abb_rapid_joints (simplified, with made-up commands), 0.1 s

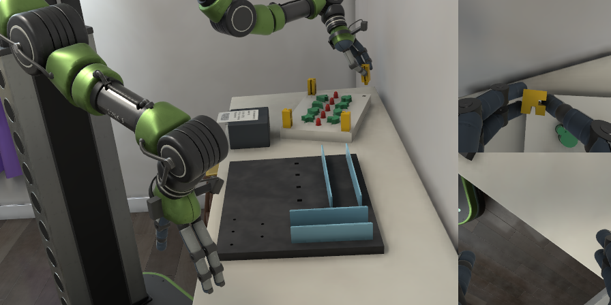R joints -8 58 17 6 -115 9, 665 -123 115, 0 0 -100, 100 0 0, 126, tips 0 -75 146, 12 74 147, -12 74 147. L joints 84 33 59 43 -106 28, 273 812 116, 42 33 -85, 46 -88 -11, 15, tips 0 16 144, 12 -16 146, -12 -16 146. Torso joints 684. Base. Camera 1334 -499 656, -73 53 -42, 63 77 -11
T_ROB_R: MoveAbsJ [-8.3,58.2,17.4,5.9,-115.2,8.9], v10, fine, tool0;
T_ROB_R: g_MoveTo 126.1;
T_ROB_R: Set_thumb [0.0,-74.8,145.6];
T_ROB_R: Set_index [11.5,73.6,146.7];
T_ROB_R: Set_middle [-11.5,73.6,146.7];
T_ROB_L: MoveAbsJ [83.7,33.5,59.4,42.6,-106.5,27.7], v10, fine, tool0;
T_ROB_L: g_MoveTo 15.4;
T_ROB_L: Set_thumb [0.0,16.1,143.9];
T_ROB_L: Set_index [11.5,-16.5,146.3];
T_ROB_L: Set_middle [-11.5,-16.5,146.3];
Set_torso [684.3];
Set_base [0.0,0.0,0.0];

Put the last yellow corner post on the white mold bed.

T_ROB_R: MoveAbsJ [-8.3,58.0,17.8,5.9,-115.4,8.9], v20, fine, tool0;
T_ROB_L: MoveAbsJ [83.5,36.6,50.0,42.3,-103.4,29.0], v400, fine, tool0;
T_ROB_L: g_MoveTo 0.7;
T_ROB_L: Set_thumb [0.0,-5.8,133.0];
T_ROB_L: Set_index [11.5,4.5,137.3];
T_ROB_L: Set_middle [-11.5,3.5,138.3];
